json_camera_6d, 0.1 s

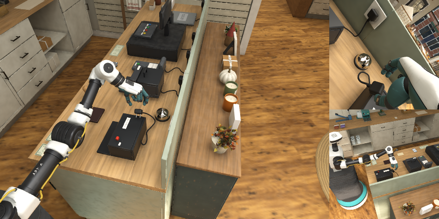R -132 -33 1062, 9 80 59, 99 -10 -2, 51, tips 15 14 124, 23 80 125, 6 80 125, -10 40 66, -22 39 59. Camera 902, 1 -69 -72
{"arm": {"position": [-0.132, -0.033, 1.062], "rotation": [-0.044, -0.585, 0.810, 0.995, -0.102, -0.019], "gripper": 0.051, "thumb": [0.015, 0.014, 0.124], "index": [0.023, 0.080, 0.125], "middle": [0.006, 0.080, 0.125], "ring": [-0.010, 0.040, 0.066], "little": [-0.022, 0.039, 0.059]}}

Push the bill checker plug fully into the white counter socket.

{"arm": {"position": [-0.131, -0.030, 1.063], "rotation": [-0.044, -0.583, 0.811, 0.995, -0.098, -0.016], "gripper": 0.052, "thumb": [0.015, 0.014, 0.124], "index": [0.023, 0.080, 0.125], "middle": [0.006, 0.080, 0.125], "ring": [-0.010, 0.040, 0.066], "little": [-0.022, 0.039, 0.059]}}
